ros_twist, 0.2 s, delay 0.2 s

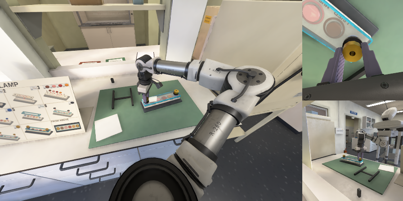R 693 56 84, 0 0 -100, -97 25 0, 29. Base. Head 3 46. Camera 250 4 519, 70 3 -71, 5 -100 0

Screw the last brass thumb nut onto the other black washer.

twist: {linear: {x: 0.000, y: 0.000, z: 0.000}, angular: {x: 0.00, y: 0.00, z: 0.00}}
gripper: {position: 0.044}
cmd_vel: {linear: {x: 0.000, y: 0.000}, angular: {z: 0.00}}
head: {pan: 0.00, tilt: 0.00}
